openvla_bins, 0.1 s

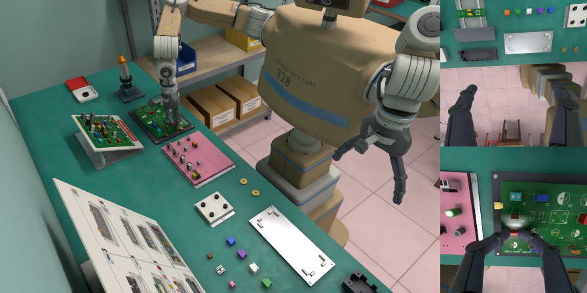R -179 -91 1203, 0 73 68, -60 -55 59, 12, tips 0 -14 146, 0 15 146. L 308 61 663, 0 73 68, -59 -55 59, 126, tips 0 75 146, 0 -74 147. Base. Camera 787, 0 -73 -68

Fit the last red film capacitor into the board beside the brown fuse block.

128 128 128 128 128 128 0 128 126 129 128 130 129 128 128 128 128 128 128 255 128 128 128 128 128 128 128 128 128
